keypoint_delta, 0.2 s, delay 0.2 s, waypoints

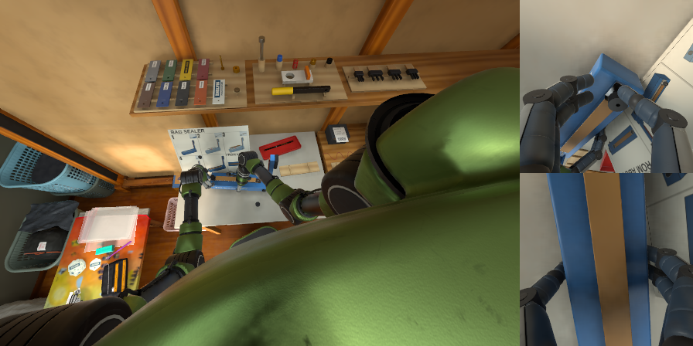R -127 954 370, -30 94 18, 7 -17 98, 81, tips 0 -50 145, 12 48 147, -12 48 147. L -280 902 353, 16 99 6, -40 1 91, 28, tips 0 23 145, 12 -23 146, -12 -23 147. Base. Head -27 66. Camera 997, 0 91 41, 100 0 0

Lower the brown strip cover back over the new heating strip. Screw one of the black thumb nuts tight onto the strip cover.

R499500500502498515501501487t500517500i500489500m500490500 L540495510498500504502500496t500502500i500500500m500501500 B500500500 E501499
